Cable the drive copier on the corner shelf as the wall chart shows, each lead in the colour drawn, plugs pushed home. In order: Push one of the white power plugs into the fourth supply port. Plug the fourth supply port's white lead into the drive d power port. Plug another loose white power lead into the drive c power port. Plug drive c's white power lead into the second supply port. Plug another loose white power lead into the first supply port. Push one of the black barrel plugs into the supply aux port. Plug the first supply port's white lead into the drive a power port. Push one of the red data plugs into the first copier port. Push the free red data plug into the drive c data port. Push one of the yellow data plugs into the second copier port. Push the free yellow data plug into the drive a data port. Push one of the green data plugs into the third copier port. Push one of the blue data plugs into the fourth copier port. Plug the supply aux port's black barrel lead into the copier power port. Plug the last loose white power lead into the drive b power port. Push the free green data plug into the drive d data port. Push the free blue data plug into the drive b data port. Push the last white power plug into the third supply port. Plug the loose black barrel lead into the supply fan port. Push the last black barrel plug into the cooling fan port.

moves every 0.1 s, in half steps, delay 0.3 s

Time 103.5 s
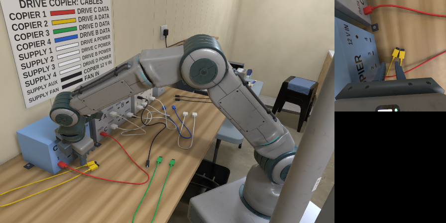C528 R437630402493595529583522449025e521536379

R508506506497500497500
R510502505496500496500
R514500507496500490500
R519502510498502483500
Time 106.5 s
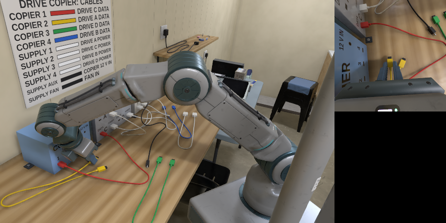C528 R445631406523588541587500451015e513545376

R499484501500464500500
R497484503500464500500
R496484501500464500500
R496484498500464500500
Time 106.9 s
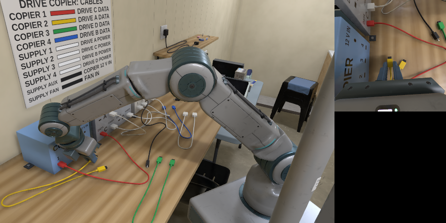C528 R445629406515588544595500467015e516541376

R496484498500464500500
R496486501499464499500
R496488501499464499500
R496488498500464500500
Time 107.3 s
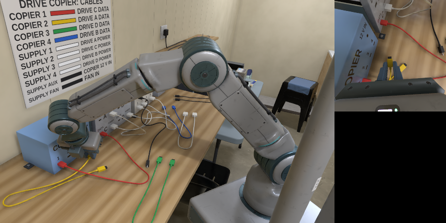C528 R444626406504588547600500491015e520536376

R496484496500464500500
R495484494500464500500
R491492492499464501500
R489500491499464501500
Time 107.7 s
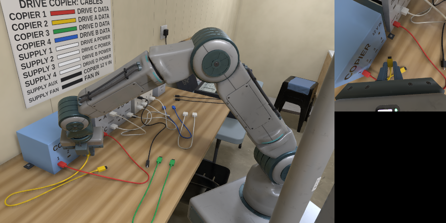C528 R443623405490588546598499522015e527530378

R489508494500464500500
R490510498500464500500
R490510498500464500500
R490510498500464500500
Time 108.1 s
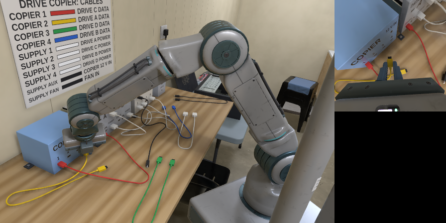C528 R441622404479588542590500544015e530528380

R492512499499464499500
R492512499499464499500
R492512499499464501500
R489512499499464501500
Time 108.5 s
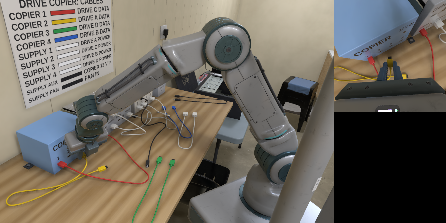C528 R439625403468588534572500570015e532526384

R492514499500466500500
R493512501500470500500
R494506500500480500500
R500502500
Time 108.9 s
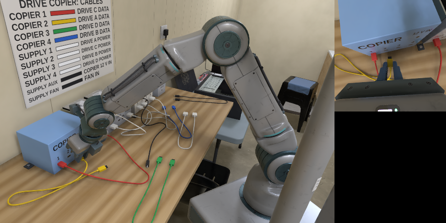C528 R437628403461588525554500584015e532526389

hold
hold
R490500504500502503500
R480500507
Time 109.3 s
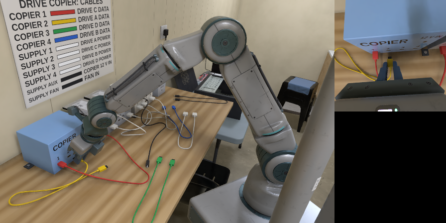C528 R436629403458588520543500590015e532526392

R480500507500500503500
R485500508
R488500508
R487500506
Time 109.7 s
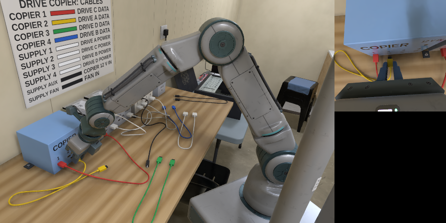C528 R433629404457588521544501590015e531527393

R487500506
R485500508
R482500510
R482500510
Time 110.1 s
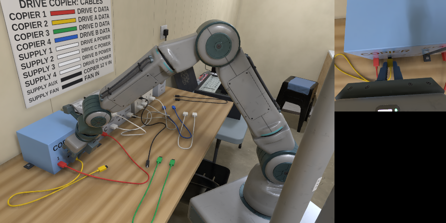C528 R431629405457588520544501590015e529528394

hold
hold
R497500503
R504500499
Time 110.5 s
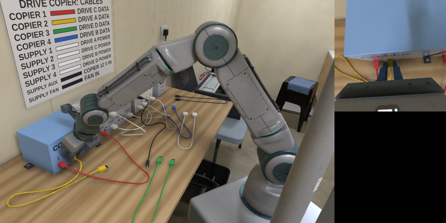C528 R430629406457588520543501590015e528529395

R506500498
hold
R506500500
hold
R506500500500500497511
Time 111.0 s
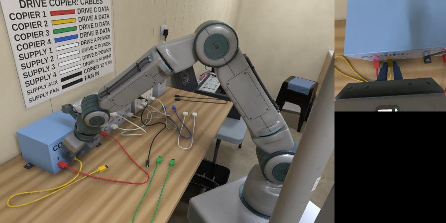C528 R430629406456587520543501590015e529528394

hold
hold
hold
R503498500500502500500
R509484498500506500500
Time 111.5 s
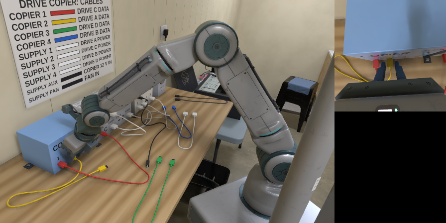C528 R430629406456588520543501590026e529529394

R514472495500510500500
R514472495500520500500
R511482498500530500500
R508488501500536500500
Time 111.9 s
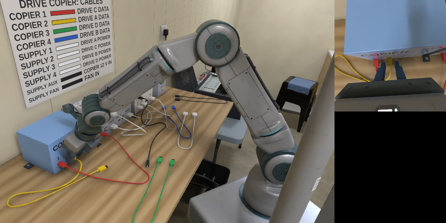C528 R431628406457588521545500589026e530528393

R511486501500536500500
R514486501500536500500
R516490500500536500500
R517494498501536499500
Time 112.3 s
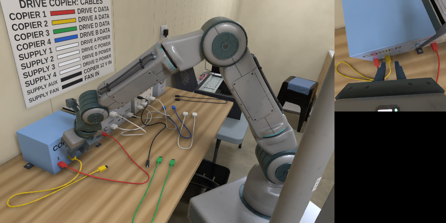C528 R434623405462588529562501578026e532526388

R518494500501538499500
R516496500500536500500
R514496501500536500500
R517498501500536500500
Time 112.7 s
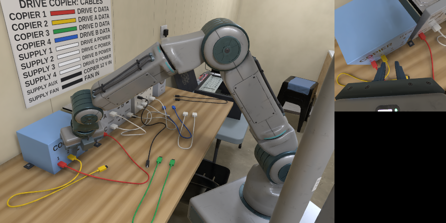C528 R437621405472588538581500559026e531527383

R517498498500536500500
R517498498500536500500
R517498498500536500500
R520500498500536500500
